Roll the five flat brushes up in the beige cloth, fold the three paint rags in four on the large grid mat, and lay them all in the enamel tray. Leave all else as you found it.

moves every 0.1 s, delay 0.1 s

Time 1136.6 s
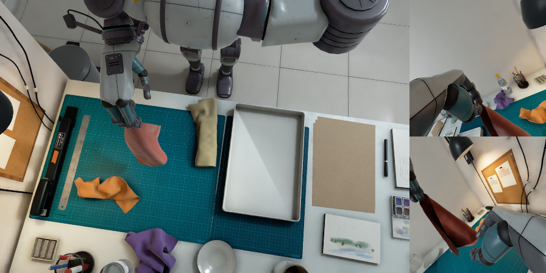C573 R448714346544547423413500451016t522533653i523584655m509555593e435728509 L455665313510595469494531595000t520448651i530430654m506433653e563619345

hold
hold
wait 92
R507502494499504499500t500501500i500499500e514504494
R513505488498508499500i500498500e527507489
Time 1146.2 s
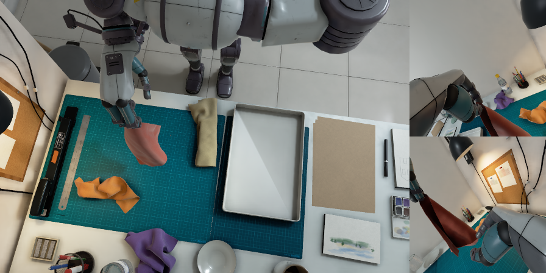C573 R448714346544547423413500451016t522533653i523584655m509555593e435728509 L455665313510595469494531595000t520448651i530430654m506433653e563619345

R518506484497510499500t500503499i500495499e533508486
R518506483496510499500t500501500i500498500e532506485
R518506484496510499500t500501500e531505485
R517506485497510499500e528505484
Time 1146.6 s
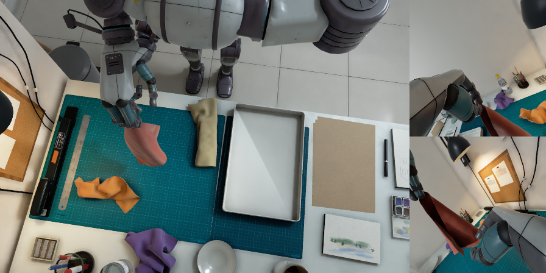C573 R453716341536544417408500460012t522535653i523580655m509555593e446730504 L455665313510595469494531595000t520448651i530430654m506433653e563619345

R517506485497510498500t499501500i500498500e526504483
R517506485497509498500i500499500e522503483
R511503490498506499500e513501489
R504501497i500501500e504501496
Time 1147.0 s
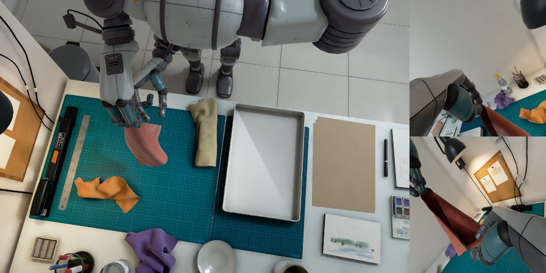C573 R459718334525539411404500473012t522535653i523580655m509555593e457732497 L454665313510595470494531595000t520448651i530430654m506433653e563619345

hold
hold
hold
hold
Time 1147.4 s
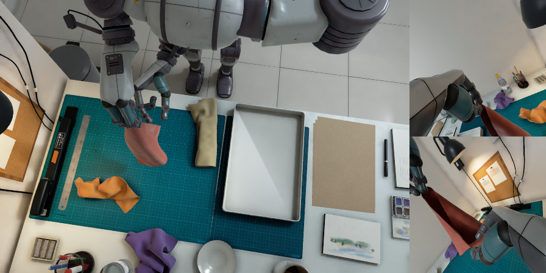C573 R461719333521538410403500477012t521535653i523580655m509555593e458732496 L454665313510595469494531595000t520448651i530430654m506433653e563619345

hold
hold
hold
hold
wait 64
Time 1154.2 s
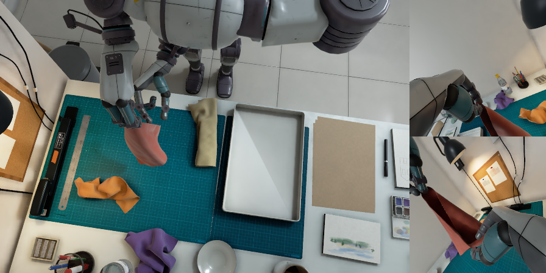C573 R461719333522538410403500477012t521535653i523580655m509555593e458732496 L455665313510595469494531595000t520448651i530430653m506433653e563619345

hold
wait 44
R501502495t500501500e495501495
R502503490i500499500e490501489
R503504487e487501486
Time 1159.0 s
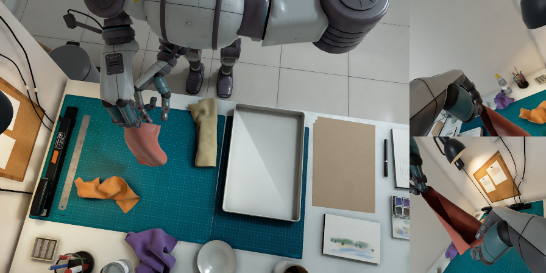C573 R461719331522538410403500477011t521536653i523580655m509555593e457732495 L455665313510595469494531595000t520448651i530430653m506433653e563619345

R503504488t500501500e487501486
R503505489e487502486
R502503489e488501487
Re491500491
